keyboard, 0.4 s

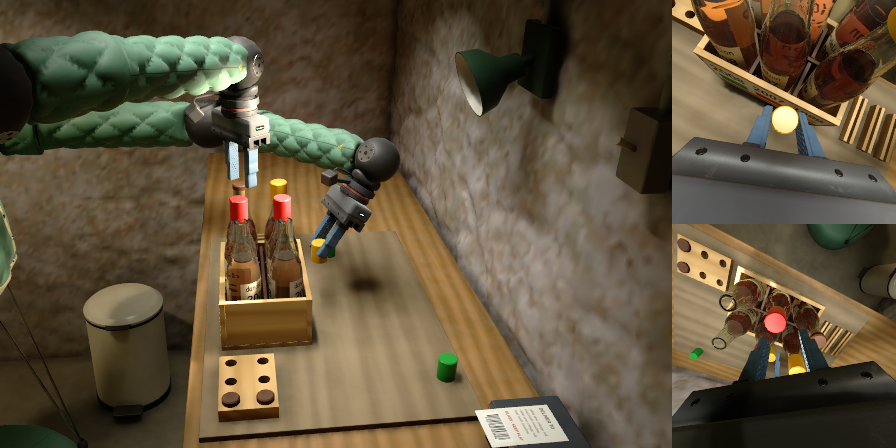R -161 458 1144, 0 100 0, -71 0 71, 41. L -17 622 1186, -53 82 -23, -39 1 92, 33. Camera 756, 1 43 90, 100 -3 0

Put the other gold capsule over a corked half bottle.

R> d21 f5 s93 e8 L> r90 s5 x2
